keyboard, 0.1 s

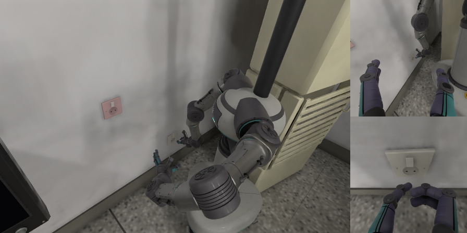R 67 910 913, -58 59 56, 69 0 72, 0, tips 0 0 96, 8 7 72, -8 7 72. L 1 585 490, 11 27 95, 90 39 -22, 83, tips 0 50 96, 8 -49 97, -8 -49 97. Camera 1212, 3 62 79, 100 -5 0

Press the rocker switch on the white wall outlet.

R> f1
